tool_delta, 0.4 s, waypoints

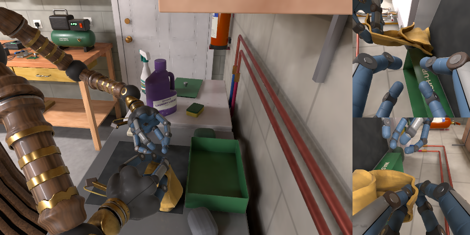R -45 433 452, 41 19 89, 70 -69 -18, 0, tips 0 -6 182, 15 5 180, 4 13 182, -10 2 182. L -65 494 607, 45 31 -84, -73 67 -14, 50, tips 0 35 179, 35 0 179, 0 -35 179, -35 0 179. Base. Camera 610, 0 52 85, 100 0 0

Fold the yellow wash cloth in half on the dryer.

R510492503500501500500t500533478i460495469m496455465r543498464 L500500500500500500499t500500500i500500500m500500500r500500500 B500500500
